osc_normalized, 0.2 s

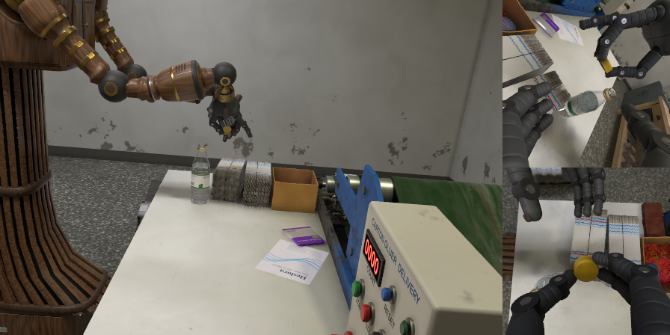R 677 -115 259, 7 47 -88, 99 6 11, 23, tips 0 -20 145, 23 17 147, 0 21 147, -23 78 145. L 652 -12 242, 11 -89 -44, -63 -41 67, 87, tips 0 55 145, 23 -51 146, 0 -50 147, -23 -51 147. Camera 728 -1691 662, 3 95 -32, 100 0 8

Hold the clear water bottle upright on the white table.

[-0.030, -0.011, 0.029, -0.136, -0.206, 0.548, 0.87, 0.000, 0.000, 0.000, 0.000, 0.000, 0.000, 0.000, 0.000, 0.000, 0.000, 0.000, 0.000, -0.077, -0.050, -0.063, -0.090, 0.452, 0.188, -0.33, 0.000, -0.022, 0.000, 0.000, 0.012, 0.000, 0.000, 0.016, 0.000, 0.000, 0.010, 0.000]
